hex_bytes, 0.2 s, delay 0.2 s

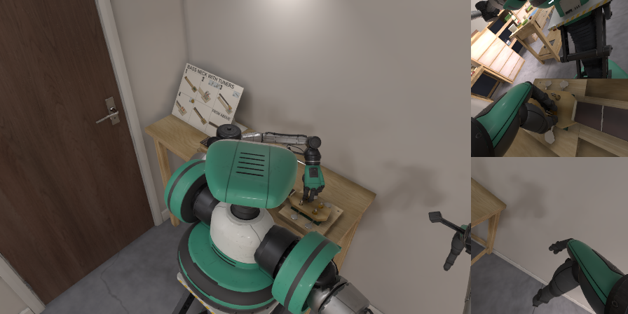R 618 803 514, 1 100 0, 67 0 74, 96, tips 15 -11 123, 24 105 124, 6 105 125, -10 40 66, -21 39 59. L 284 967 877, 0 100 0, -1 0 100, 8, tips 15 -32 125, 24 -52 126, 6 -59 125, -11 -43 56, -22 -42 51. Base. Camera 1890, 0 65 76, 100 0 0

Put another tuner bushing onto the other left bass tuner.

800800800800800800000800800800800800800800800800800800800800800800800800800800800800D8E80182A7F88007EA7F37FF7DB7FF800800800800800800800800800
